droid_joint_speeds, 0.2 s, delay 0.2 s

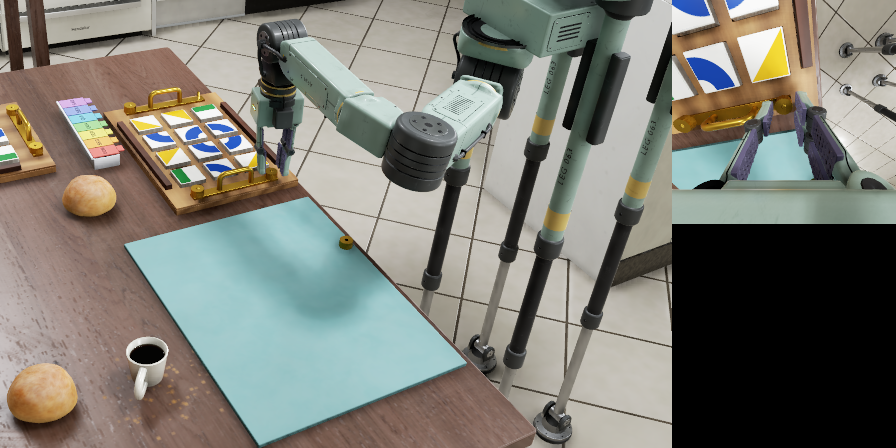R joints -35 96 83 128 81 92 12, 551 -183 55, 0 0 -100, -96 26 0, 28. Torso joints 574. Base. Camera 1369 1023 986, -51 -63 -59, -82 57 11

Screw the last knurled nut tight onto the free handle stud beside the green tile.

[-0.45, 0.04, -0.10, 0.19, -0.09, 0.01, -0.39, 0.72, 0.000, 0.000, 0.000, 0.00]
